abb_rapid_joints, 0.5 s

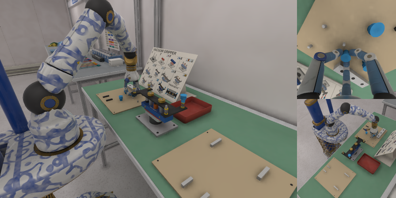R joints -9 39 27 95 -22 52 -60, 493 239 882, 0 0 -100, -26 97 0, 20, tips 0 -19 147, 15 8 147, -16 9 147. Torso joints 504. Base. Camera 92 -544 1269, 49 75 -44, 83 -56 -1
MoveAbsJ [-9.4,38.5,27.2,95.0,-21.5,51.8,-60.0], vmax, fine, tool0;
g_MoveTo 20.1;
Set_thumb [0.0,-19.4,147.1];
Set_index [14.5,8.3,147.1];
Set_middle [-15.7,8.8,147.2];
Set_torso [503.9];
Set_base [0.0,0.0,0.0];

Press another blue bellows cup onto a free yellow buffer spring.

MoveAbsJ [-7.8,33.7,28.8,93.1,-18.6,58.1,-61.0], vmax, fine, tool0;
g_MoveTo 2.8;
Set_thumb [0.0,-8.2,141.0];
Set_index [-0.4,-0.2,138.2];
Set_middle [-0.7,1.2,138.1];
Set_base [0.1,0.0,0.0];
